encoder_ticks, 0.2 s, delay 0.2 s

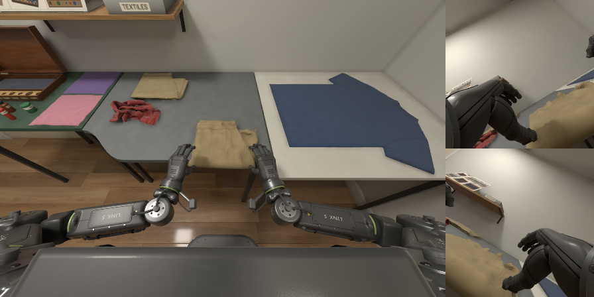R joints 21 56 -77 136 -61 -65 106, 409 -103 81, 75 30 -59, 61 1 79, 62, tips 13 2 104, 18 76 106, 3 77 106, -11 77 102, -23 77 91. L joints 24 57 -81 136 -61 -67 107, 409 109 80, 76 -29 -59, -61 0 -79, 62, tips 12 -2 104, 18 -77 105, 3 -77 105, -11 -77 102, -23 -77 91. Torso joints 615. Base. Head 0 54. Camera 125 0 535, 58 0 -81, 0 -100 0
2286,2681,1175,3599,1353,1314,3249,62,13,2,104,18,76,106,3,77,106,-11,77,102,-23,77,91,2324,2694,1130,3601,1354,1287,3270,62,12,-2,104,18,-77,105,3,-77,105,-11,-77,102,-23,-77,91,615,0,0,2048,2049,2667

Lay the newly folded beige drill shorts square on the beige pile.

2161,2671,1121,3482,953,1250,3437,62,13,3,105,18,76,106,3,76,105,-11,77,102,-23,77,91,2170,2674,1122,3475,958,1245,3451,62,12,-2,104,18,-76,106,3,-77,105,-11,-77,102,-23,-78,90,614,0,0,2048,2049,2667
